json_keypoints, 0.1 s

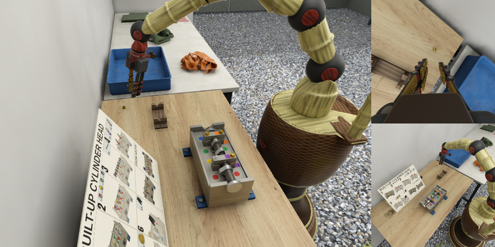R 765 -272 94, 23 -9 -97, 56 -80 21, 33. Base. Camera 713 703 659, -16 -76 -63, -98 19 1
{"arm": {"points": [737.4, -261.1, 210.5, 750.0, -251.0, 88.7, 779.7, -293.3, 99.7]}, "base": [0.0, 0.0, 0.000]}

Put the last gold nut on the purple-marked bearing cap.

{"arm": {"points": [778.0, -264.8, 193.4, 776.9, -249.8, 71.4, 807.7, -292.4, 77.4]}}
